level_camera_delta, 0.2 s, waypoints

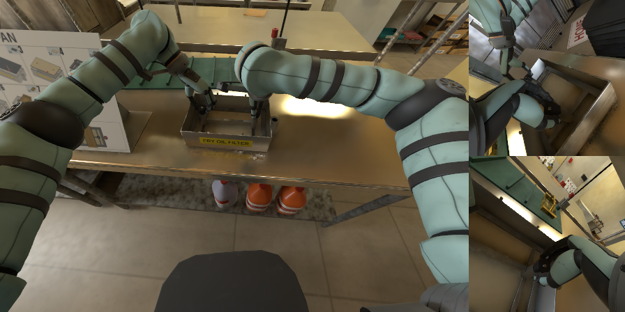R 71 324 389, 0 100 0, 36 0 93, 26, tips 12 19 104, 20 57 105, 4 57 105. L -98 324 403, 0 100 1, -97 0 26, 26, tips 14 -20 105, 20 -59 105, 5 -59 105. Base. Camera 1286, 1 83 56, 100 -1 0

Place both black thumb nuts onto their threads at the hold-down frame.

R500501500499409500511t501495500i500506500m500507500 L500500500501409499510t500505500i500495500m500495500 B500500500
